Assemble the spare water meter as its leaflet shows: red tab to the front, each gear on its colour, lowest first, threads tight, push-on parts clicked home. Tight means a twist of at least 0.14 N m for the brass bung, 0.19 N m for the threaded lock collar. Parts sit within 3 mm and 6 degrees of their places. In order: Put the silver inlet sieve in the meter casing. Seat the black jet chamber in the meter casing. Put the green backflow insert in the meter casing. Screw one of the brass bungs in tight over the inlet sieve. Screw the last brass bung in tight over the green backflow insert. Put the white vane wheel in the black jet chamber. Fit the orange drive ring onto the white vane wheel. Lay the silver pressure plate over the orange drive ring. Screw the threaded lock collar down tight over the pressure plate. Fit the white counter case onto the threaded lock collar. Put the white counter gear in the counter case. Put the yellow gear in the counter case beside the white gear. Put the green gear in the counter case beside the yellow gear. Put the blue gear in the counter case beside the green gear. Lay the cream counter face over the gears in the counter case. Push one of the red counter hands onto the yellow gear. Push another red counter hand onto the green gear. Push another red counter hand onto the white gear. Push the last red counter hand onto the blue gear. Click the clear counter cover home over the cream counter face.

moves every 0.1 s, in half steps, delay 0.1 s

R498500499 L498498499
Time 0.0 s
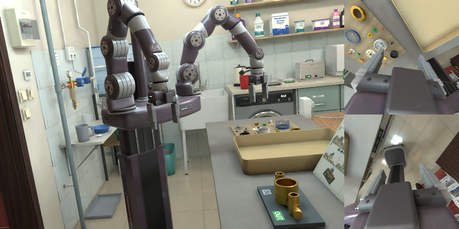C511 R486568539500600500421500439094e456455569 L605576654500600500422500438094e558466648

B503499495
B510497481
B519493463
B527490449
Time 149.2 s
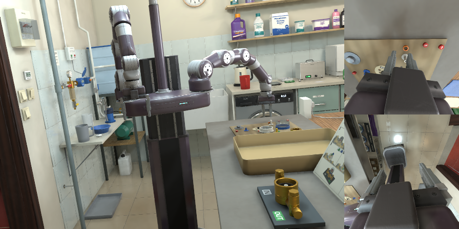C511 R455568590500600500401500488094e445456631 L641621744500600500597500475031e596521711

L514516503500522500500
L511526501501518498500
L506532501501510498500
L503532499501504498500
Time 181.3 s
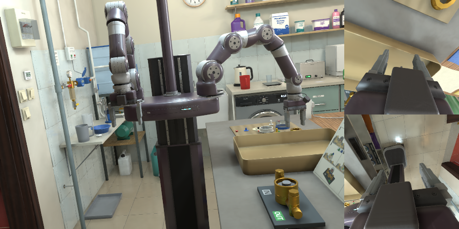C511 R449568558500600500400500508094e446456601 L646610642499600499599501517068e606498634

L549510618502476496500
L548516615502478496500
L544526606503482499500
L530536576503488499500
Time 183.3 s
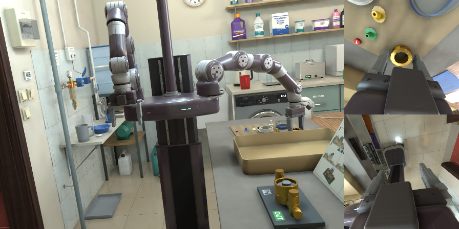C511 R449568558500600500400500508094e446456601 L659629676500600500592500539068e609528651

hold
hold
hold
hold
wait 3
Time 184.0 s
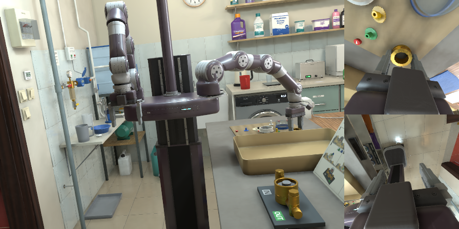C511 R449568558500600500400500508094e446456601 L659629676500600500592500539056e609529651

L499496497
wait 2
L499496497
hold
L497492496
L496472498
L496446495
L486420475500498500500
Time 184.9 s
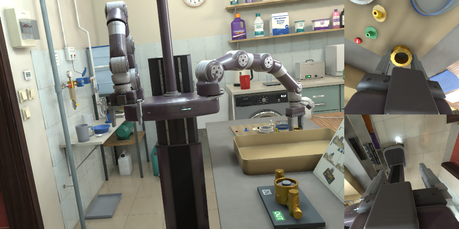C511 R449568558500600500400500508094e446456601 L659625676500600500592500539056e609523651

L476408447
L462426417
L452452394
L446470382
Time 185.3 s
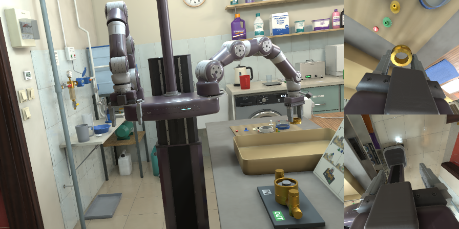C511 R448568558500600500400500508094e446456601 L653610663501600500592499540056e606501641

L447476380499502502500
L447478380499506502500
L446480382499508502500
L445480381499510502500
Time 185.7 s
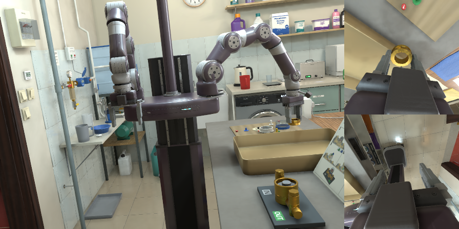C511 R449568558500600500400500508094e446456601 L642605637501600501593499537056e602488627

Re500502500 L445482381497512501500e487462430
L446482382497514501500
L446482382499516502500
L446482382499518502500
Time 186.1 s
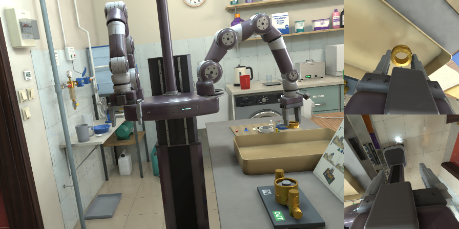C511 R449568558500600500400500508094e446456601 L630602612501600501596499528056e597481611

L446482382497520501500
L447482385497524501500
L451482391499524502500
L460486412499524502500
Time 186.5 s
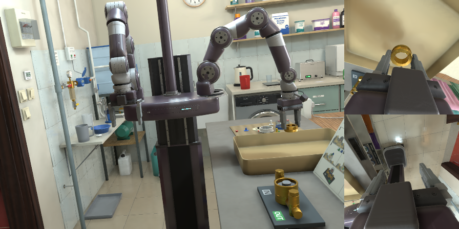C511 R448568558500600500400500508094e446456601 L619598587501600501599499513056e590477595

L470490437497520501500
L484492467497512501500
hold
L498496499
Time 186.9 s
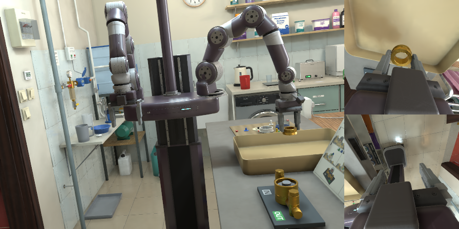C511 R449568558500600500400500508094e446456601 L614597576500600500600500501056e587476590

hold
B501499501
B505494510
B512486524
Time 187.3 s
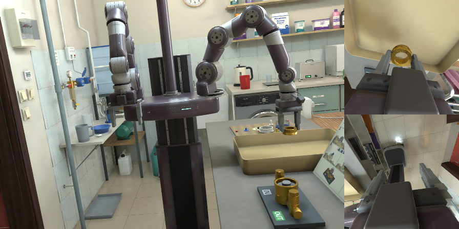C511 R449568558500600500400500507094e445456600 L614597576500600500600500501056e586476590

B516481532
B514483527
B508491515
B508495515
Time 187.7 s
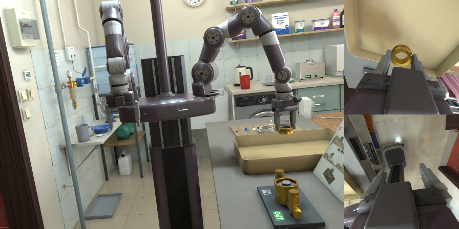C511 R446568548501600500400501499094e441456591 L609596579501600500600499509056e582476592

B515493530
B523490545
B527488552
B526488549
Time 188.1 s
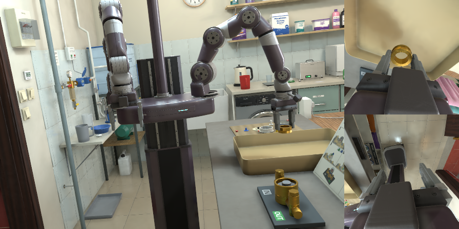C511 R453568539500600499401500489094e442456577 L613597587500600500598500519056e582476595

B520490538
B510494520
hold
hold
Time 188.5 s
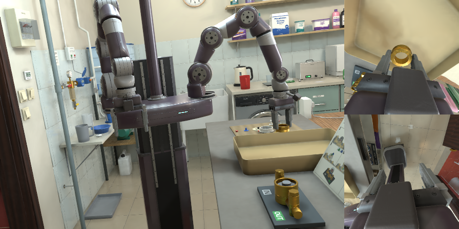C511 R457569527500600501402500480094e443456569 L611597589500600501596500528056e581476597

hold
hold
hold
hold
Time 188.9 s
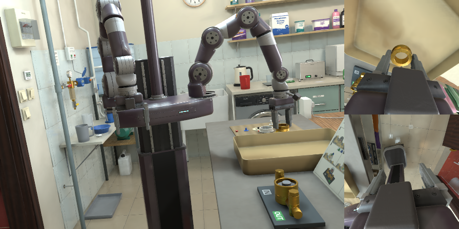C511 R457568529500600500402500480094e443456569 L612597591500600500596500528056e581476597

hold
hold
hold
L490498477500504500500
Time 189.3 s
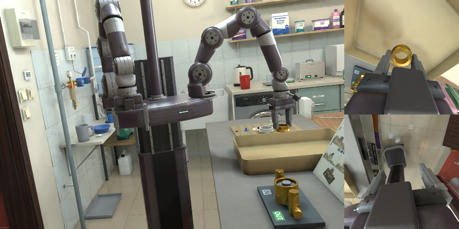C511 R457568528500600500402500480094e443456569 L612597590500600500596500528056e582476597

L480498447500510500500
L470500415500516500500
L464502391500520500500
L461504380498522499500
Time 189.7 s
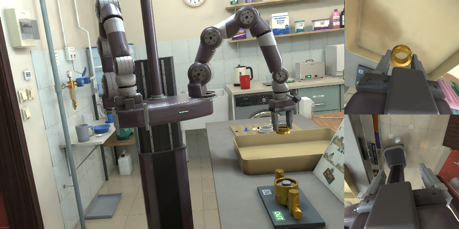C511 R457568528500600500402500480094e443456569 L607598577500600501598500520056e578477585

L458502377497522501500
L458502377497522501500
L458502377497520501500
L457502379497518501500
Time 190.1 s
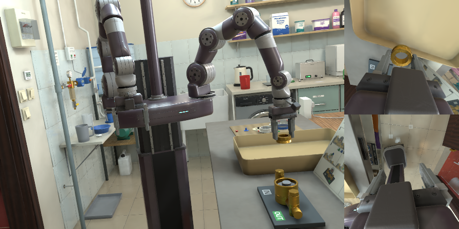C511 R457568528500600500402500480094e443456569 L598599550501600501600499503056e572480569

L456502376497516501500
L457502374497514501500
L458502377497510501500
L460502378497508501500
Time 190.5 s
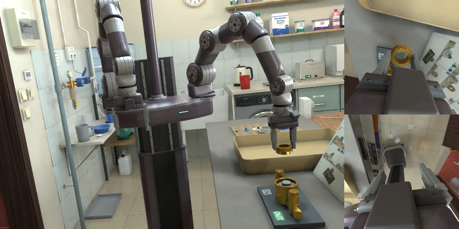C511 R457568528500600500402500480094e443456569 L589600523500600501600500492056e565486554

L460502378497506501500
L459504380497506501500
L461508385498506499500
L470518415498504499500
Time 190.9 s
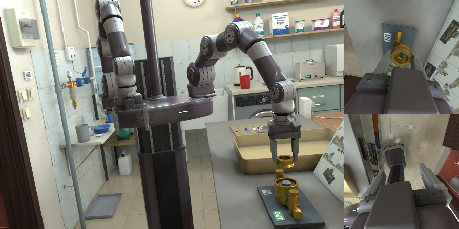C511 R457568528500600500402500480094e443456569 L580602497500600501599500488056e559498542

L480526447497504501500
L491518478
L498504495
L499496502498500499500
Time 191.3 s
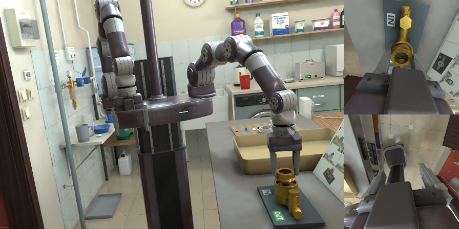C511 R457568528500600500402500480094e443456569 L577607487500600500599500485056e557505538

hold
hold
hold
hold
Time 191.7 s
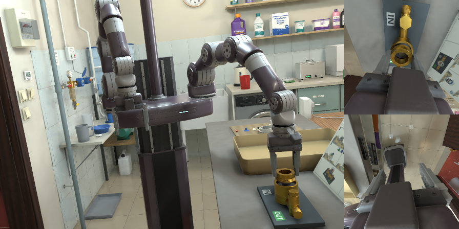C511 R457568528500600500402500480094e443456569 L577607487500600500599500485056e557505538

hold
L500496504
hold
hold
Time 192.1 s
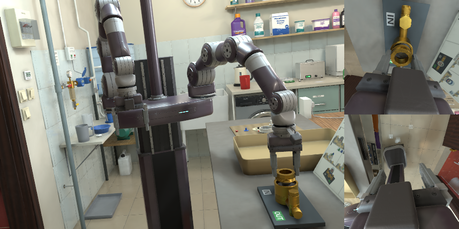C511 R457568528500600500402500480094e443456569 L577607487500600500599500485056e557505538

hold
Re498510508 L499502502
L497508501
L497508501
L499504502
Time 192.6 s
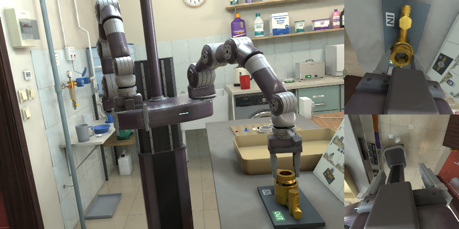C511 R457568528500600500402500480094e442457571 L577609487500600500599500485056e557507538

L499504502
L499502502
hold
hold
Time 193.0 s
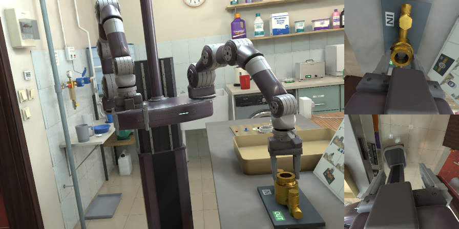C511 R457568528500600500402500480094e443457570 L577610487500600500599500485056e557508537

hold
L499500502
L499504502
L498502504
L498498504500508500500
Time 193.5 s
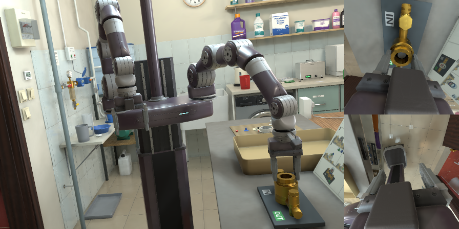C511 R457568528500600500402500480094e443457570 L577611487500600500599500485056e557508537

L498498504500548500500
L498500504500592500500
L498500504500612500500
L498500504500614500500
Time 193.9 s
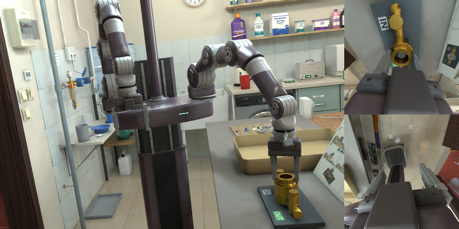C511 R457568528500600500402500480094e443457570 L577611487500600500582500442056e557509537

L498498504498614499500
L498498504498616499500
L498498504498616499500
L498498504498616499500
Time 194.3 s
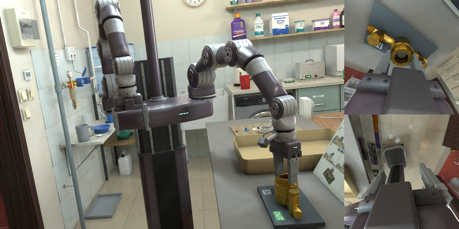C511 R457568528500600500402500480094e443457570 L577611486500600500509500400056e557509537

L498498504498616499500
L498498504498616499500
L498498504499614502500
L498498504499614502500
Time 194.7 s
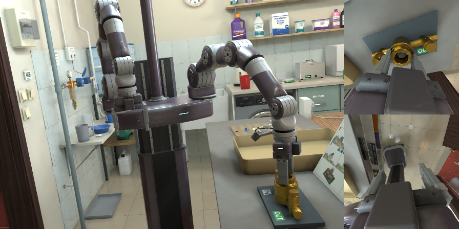C511 R457568528500600500402500480094e443457570 L577611486500600500429501430056e557509537

L498498504499616502500
L498498504499616502500
L498498504499614502500
L498498504500614500500
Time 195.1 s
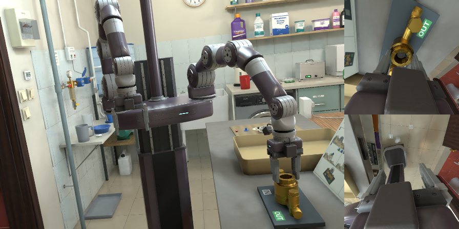C511 R457568528500600500402500480094e443457570 L577611486501600500400501509056e557509537

L497498505500616500500
L497498505500616500500
L497498505500614500500
L497498505500614500500
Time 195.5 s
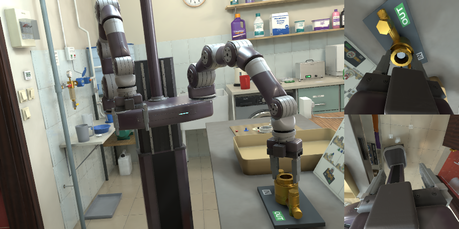C511 R457568528500600500402500480094e443457570 L577611486500600500443500582056e557509537

L498498504500616500500
L498498504500616500500
L500498504500616500500
L500498504500606500500
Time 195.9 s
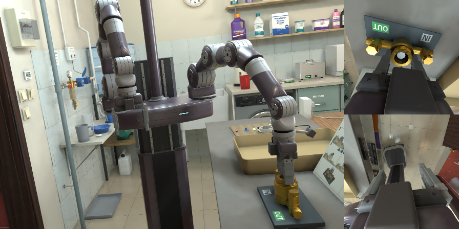C511 R457568528500600500402500480094e443457570 L577611486500600500526500596056e557509537

L498498504500566500500
L498498504500524500500
hold
hold
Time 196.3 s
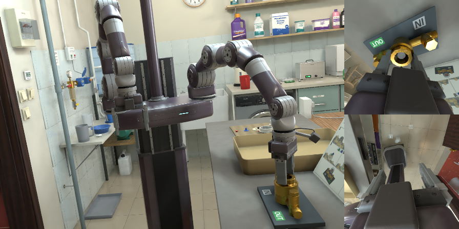C511 R457568528500600500402500480094e443457570 L577611487500600500563500578056e557509537

L498500504500500500511
hold
hold
hold
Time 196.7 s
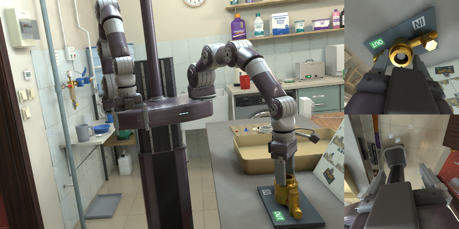C511 R457568528500600500402500480094e443457570 L577611487500600500563500578067e557509537

L499498502500490500500
L499498502500450500500
L499498502500408500500
L499496502500390500500
